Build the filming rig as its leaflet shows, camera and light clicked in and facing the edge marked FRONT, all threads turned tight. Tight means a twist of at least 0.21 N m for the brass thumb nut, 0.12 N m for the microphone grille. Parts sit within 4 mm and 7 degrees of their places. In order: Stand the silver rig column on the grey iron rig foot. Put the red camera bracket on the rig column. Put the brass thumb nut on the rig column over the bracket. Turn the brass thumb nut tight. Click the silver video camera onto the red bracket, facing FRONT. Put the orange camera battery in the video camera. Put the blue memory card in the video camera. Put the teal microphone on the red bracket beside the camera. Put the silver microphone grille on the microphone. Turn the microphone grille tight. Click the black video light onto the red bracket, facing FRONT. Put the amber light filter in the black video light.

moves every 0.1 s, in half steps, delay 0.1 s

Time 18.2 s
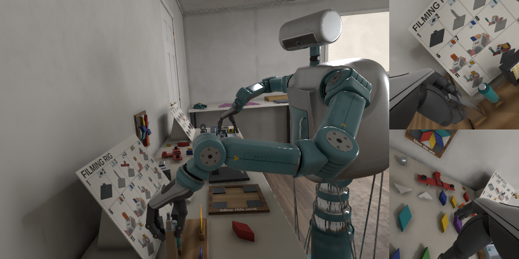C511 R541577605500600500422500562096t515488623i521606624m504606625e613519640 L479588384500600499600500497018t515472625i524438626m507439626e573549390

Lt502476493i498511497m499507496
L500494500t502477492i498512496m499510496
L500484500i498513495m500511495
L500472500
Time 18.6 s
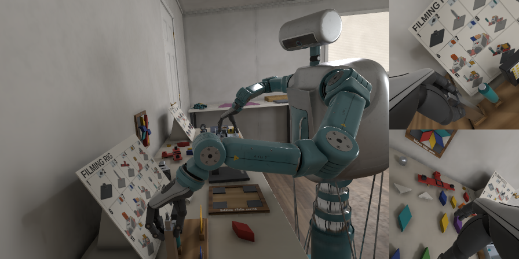C511 R541577605500600500422500562096t515488623i521606624m504606625e613519640 L479587384500600500600500497015t515468624i524439626m506438625e573549390

L501462501
L500450503
L500438503
L502424513
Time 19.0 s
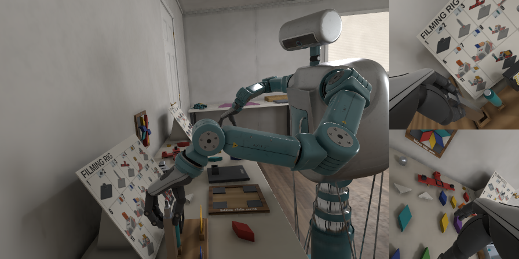C511 R541577605500600500422500562096t515488623i521606624m504606625e613519640 L479578384500600500600500497014t515468624i524439625m507438625e573546389

L508410527
L514412549
L517426572
L519448587
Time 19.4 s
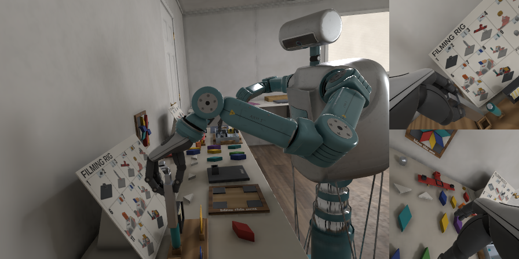C511 R541577605500600500422500562096t515488623i521606624m504606625e613519640 L480562390500600499600500497014t515468624i524439625m507438625e571541388

L521468597
L524484603
L525494604500498500500
L524498606
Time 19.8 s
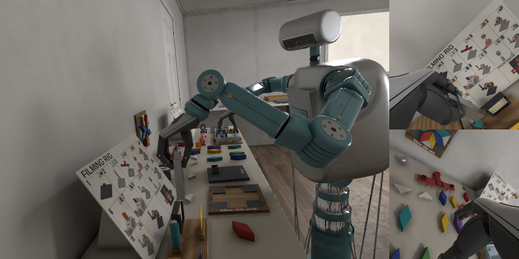C511 R541577605500600500422500562096t515488623i521606624m504606625e613519640 L486554413499600499600501497014t515468624i524439625m507438625e569542390

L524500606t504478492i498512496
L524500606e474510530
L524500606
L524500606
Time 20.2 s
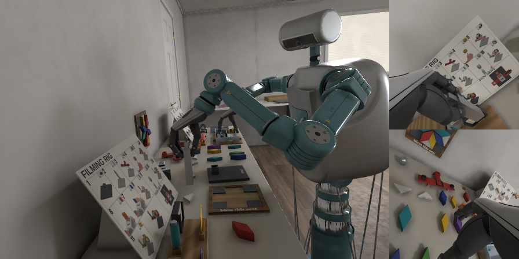C511 R541577605500600500422500562096t515488623i521606624m504606625e613519640 L490555433499600499600501498015t516468624i524439625m507438625e564545396

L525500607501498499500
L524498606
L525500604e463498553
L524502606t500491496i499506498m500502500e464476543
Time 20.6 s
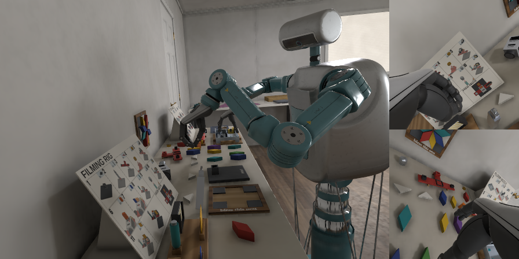C511 R541577605500600500422500562096t515488623i521606624m504606625e613519640 L496554458500600499600500499000t517454620i523446623m506447621e556548407

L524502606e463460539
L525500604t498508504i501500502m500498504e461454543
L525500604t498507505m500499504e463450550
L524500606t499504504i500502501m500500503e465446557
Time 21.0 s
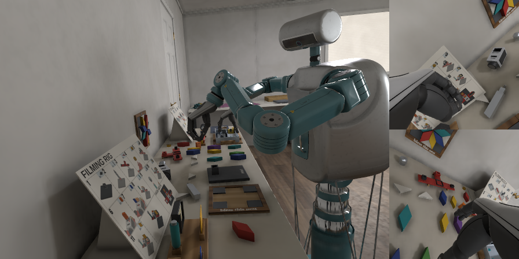C511 R541577605500600500422500562096t515488623i521606624m504606625e613519640 L502555481500600499600500499000t516457622i524445625m506446624e548540417

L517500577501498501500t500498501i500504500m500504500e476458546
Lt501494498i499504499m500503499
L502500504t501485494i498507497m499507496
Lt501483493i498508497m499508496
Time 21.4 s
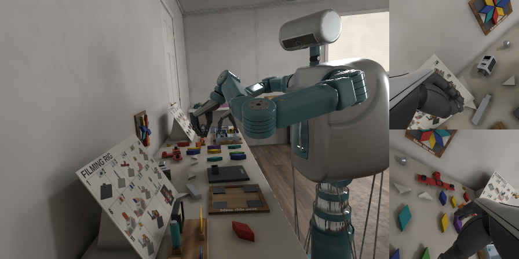C511 R541577605500600500422500562096t515488623i521606624m504606625e613519640 L505555494499600499600501500000t515458624i524449625m506448625e543532426

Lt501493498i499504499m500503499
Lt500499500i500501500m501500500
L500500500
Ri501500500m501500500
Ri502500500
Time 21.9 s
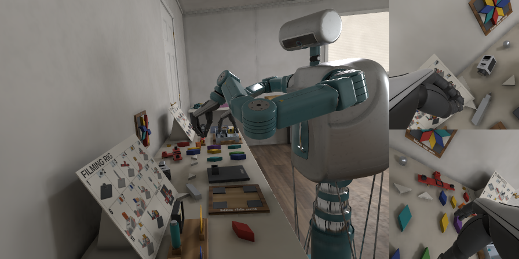C511 R541577605500600500422500562096t515488623i521606624m504606625e613519640 L505555494499600500600501500000t515457624i524448625m507448625e543532426

Ri502500500m502500500 Lt500497499
hold
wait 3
R490504479499494501500t500502501i501495501m500498500 L505504477e506486470
R478506457494488503500t500507501i500489501m500492500 L512510450e517486442
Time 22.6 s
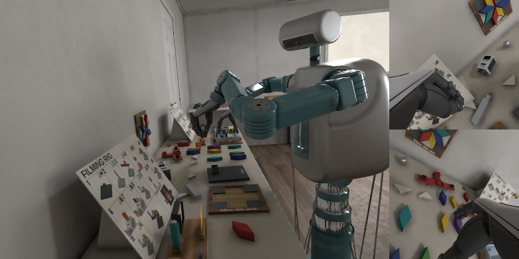C511 R541577604500600500422500562096t515488623i523605624m506606625e613519640 L505555493499600500600501500000t515457624i524448625m507448625e543532426

R467510433492482506500t500512501i500486501m500488500 L517516422e531500419
R460512417490478507500t500513501i500488500m500488500 L522522405500502500500e544510407
R455514411489474506500i500489500m500488500 L522522396
R455514408489474506500i500489500m500488500 L522522393501502499500
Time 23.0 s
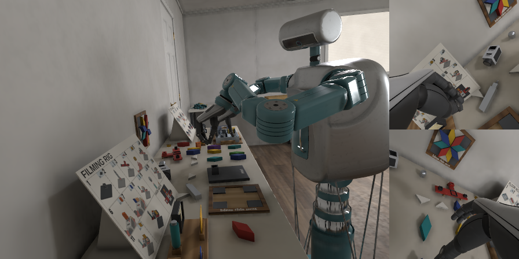C511 R535579592497600494415500552079t515499626i523591626m506595625e603519638 L508558479499600500600501499000t515457624i524448625m507448625e549532410

R454514406489474506500t500503498i500489500m500488500 L523522392500502497500
R454514406486474506500t500508499i500496500m500488500 L523522392499502499500
R453514408486474506500t500510500i500495500m500495500e434508462 L523524395500502500500
R453514408487474505500t500511500m500495500e435508461 L523524395500502500500
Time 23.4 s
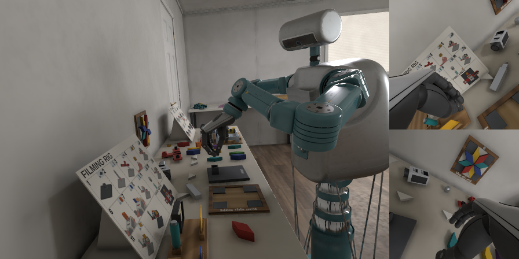C511 R523582569495599483405501533055t515508624i524579626m506578625e588522632 L514563453499600500600501498000t515457624i524448625m507448625e566533389

R453514408487474505500t500505500i500495499m500497499e440510459 L523522392
R453516408486474503500t501520497i499488498m500487497 L523522392501502499500
R451514409486474503500t500502500i501500500m500499500 L524522393
R453514408486476503500t500510499i500498500m500497500 L523522392500502500500
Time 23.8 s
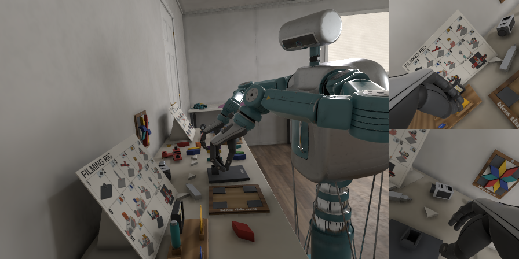C511 R513586548497596474401501513031t516523624i523569624m506570624e574524623 L519568430500600500600500496000t515457624i524448625m507448625e589526374

R451514409487476502500t499494501i501506501m500506502e449514443 L523522392
R450516408486474500500m500504501e450510439 L522522393499502499500
R450514408486474500500e455512435 L523522395
R451516409486474500500e456514430 L522522399500502500500
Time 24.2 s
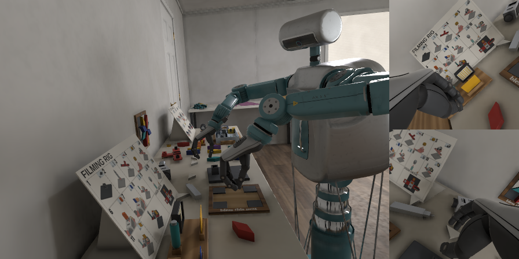C511 R502589528503593464400501494040t515520624i524574625m506575625e563527610 L523573407500600500600500494000t515457624i524448625m507448625e609515370

R451516409486474500500e459512425 L519518416
R451520412487476499500 L513514437
R454522418489478497500 L506506467
R460528426489480497500
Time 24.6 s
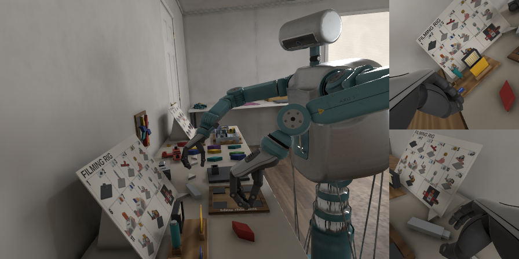C511 R492592508511589457403500476042t515519624i524575625m506575625e554530594 L527577391500600500600500494000t515457624i524448625m507448625e618508370

R469534446490484499500 L500500500
R479538467494490500500
R488526486497496500500
R496510496
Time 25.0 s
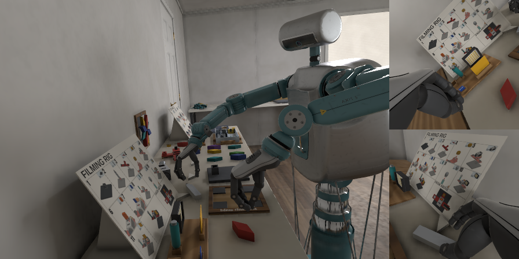C511 R487599497517587453406500466042t515519624i524575625m506575625e551537579 L527577390500600500600500494000t515457624i524448625m507448625e618508370

hold
hold
R501516501
R499534501
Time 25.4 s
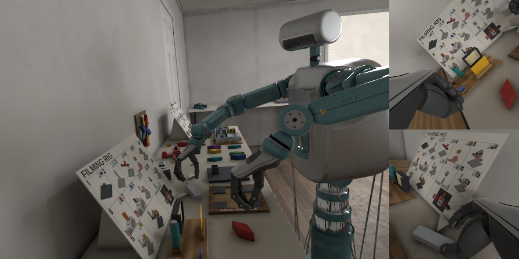C511 R487600497517587453406500466042t515519624i524575625m506575625e551539577 L527577390500600500600500494000t515457624i524448625m507448625e618508370

R500542500
R500540500501500501500
R499534501
R499526501
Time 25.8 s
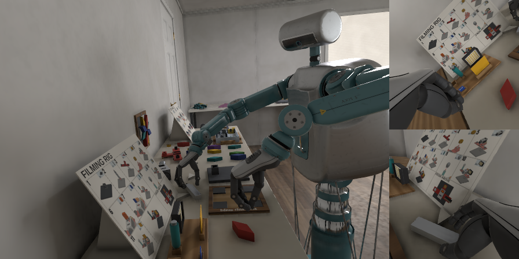C511 R487608497517587453406500466042t515519624i524575625m506575625e552544575 L527577390500600500600500494000t515457624i524448625m507448625e618508370

R500514500
hold
hold
Rt500506500i500495500m500495500
hold
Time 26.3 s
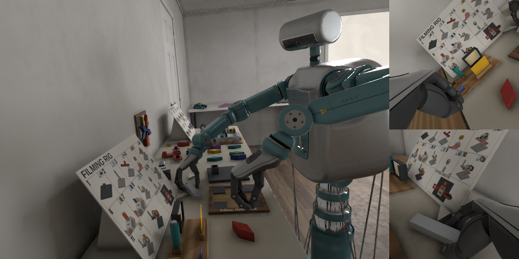C511 R486610498516587453406499466041t515519624i524575625m506575625e553546573 L527577390500600500600500494000t515457624i524448625m507448625e618508370

Rt500506500i500494500
Rt500505500i500494500m500495500
Rt500504500i500494500
Rt500504500i500494500m500495500
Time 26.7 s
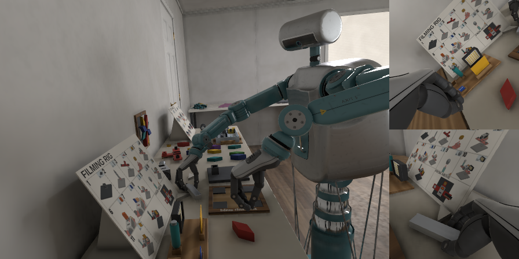C511 R486610497516587453406499466029t515526624i524568626m507570625e553546573 L527577390500600500600500494000t515457624i524448625m507448625e618508370

Rt500499500i500497500m500496500
Ri499499500m500496501
Rm500496500
Rm500495500
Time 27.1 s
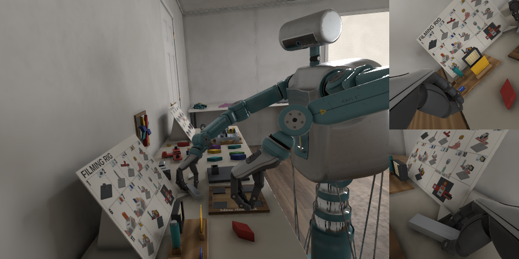C511 R486610497516587453406499466025t515525625i524565626m507565625e553546573 L527577390500600500600500494000t515457624i524448625m507448625e618508370

Rt501505499i500496499m499498499
Rt501514497i499492498m499495498
Rt502522494i499489497m499492497
Rt502524492i499489496m499490496
R501500501t502523493i498488496
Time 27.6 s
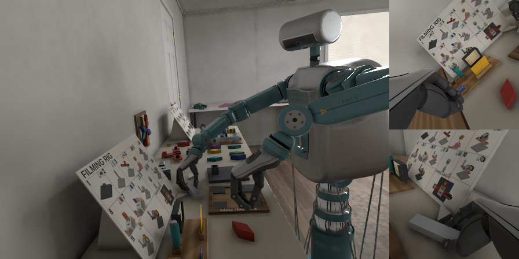C511 R486610497516587453406499466021t515528624i524563626m506564625e553546573 L527577390500600500600500494000t515457624i524448625m507448625e618508370

R501492501m499489496
R500482500t502519495i498489497m500491497
R500474500t502516496i499491498m500493498e493478507
R501462501504496501500i499491497e490466510
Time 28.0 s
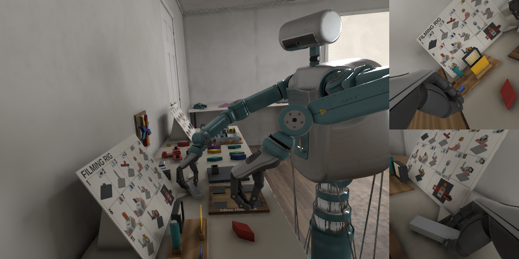C511 R487608498517587454406500466021t514528624i523563626m506563625e553545574 L527577390500600500600500494000t515457624i524448625m507448625e618508370

R501442501510490504500t502517495i499490497e488452513
R506432506517484508500t502520494i499489496m499491496
R513430512523480511500t503522493m499490496
R520432516524478512500t503523492i498488496
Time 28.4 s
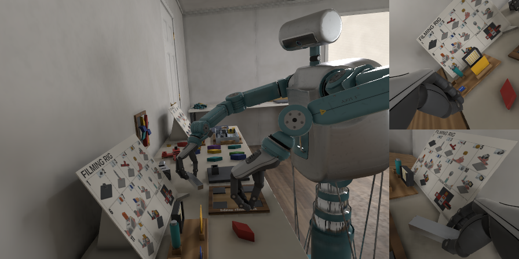C511 R488597499516592463409499458021t514527625i524563626m506563625e550535577 L527577390500600500600500494000t515457624i524448625m507448625e618508370

R522434518526478514500m500490496
R522438518526476514500
R522442521524476515500e500440517
R523448519524476518500
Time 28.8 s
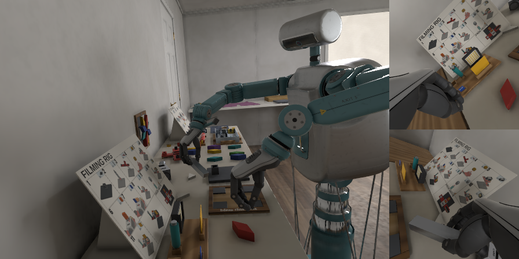C511 R492583504510598484418499443021t515528624i524563626m506563625e549523582 L527577390500600500600500494000t515457624i524448625m507448625e618508370

R523456519523478519500
R523464519522478518500
R523470522522476518500
R525476523522476521500
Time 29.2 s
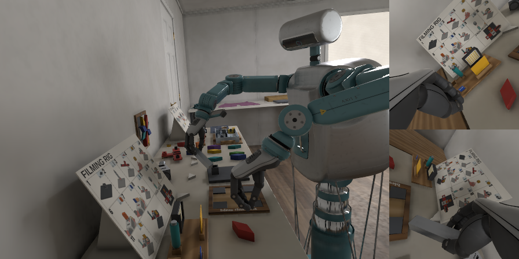C511 R496574509497600502429499430021t515528624i524563626m507563625e550512586 L527577390500600500600500494000t515457624i524448625m507448625e618508370

R526484522520476522500
R526490522518478522500
R525496523516478524500
R526500525516478524500
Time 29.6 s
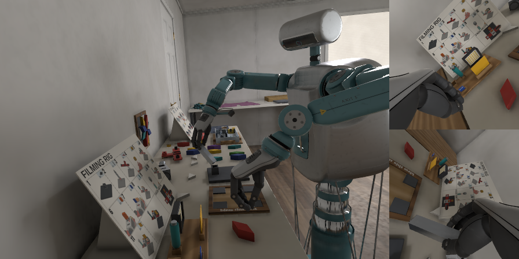C511 R501571514479597514442499419021t515528624i524563626m507563625e553506591 L527577390500600500600500494000t515457624i524448625m507448625e618508370

R526500525516476524500e513488527
R527500523515476525500e515488528
R526502525513478527500
R528502526512478525500
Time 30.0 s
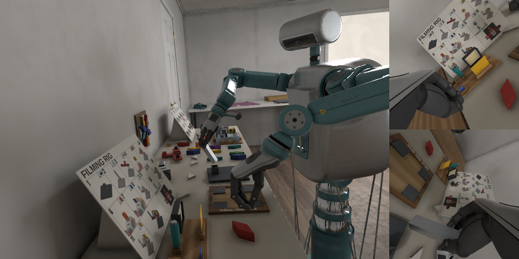C511 R506571519458589519457500410021t515528624i524563626m507563625e556504597 L527577390500600500600500494000t515457624i524448625m507448625e618508370

R528504526512478525500
R526504528511476527500
R526504528509476528500
R526502528506478528500
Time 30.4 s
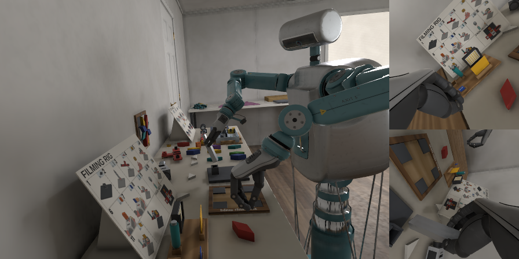C511 R511571525438577517473500404021t515528624i524563626m507563625e560507605 L527577390500600500600500494000t515457624i524448625m507448625e618508370

R525502526505478530500
R523506528505476530500
R522512526504478528500
R518522522502480524500
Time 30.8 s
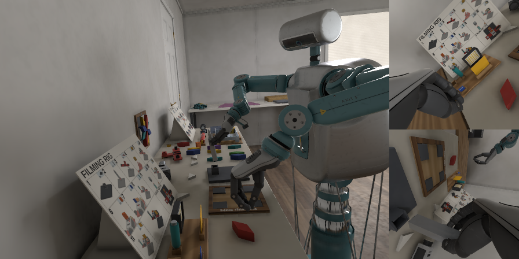C511 R515572531421561508490500400021t515528624i524563626m507563625e567514616 L527577390500600500600500494000t515457624i524448625m507448625e618508370

R510534512500484520500
R504534507500490514500
R501518501
hold
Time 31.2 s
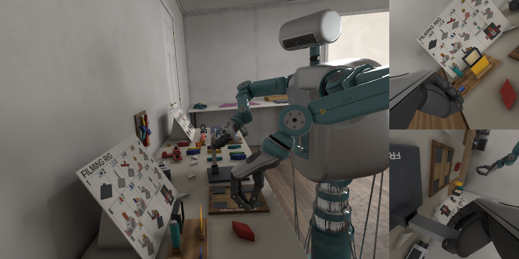C511 R517578533413550500500500400021t515528624i524563626m507563625e574524622 L527577390500600500600500494000t515457624i524448625m507448625e618508370

hold
hold
R499504499497500500500
R498508496
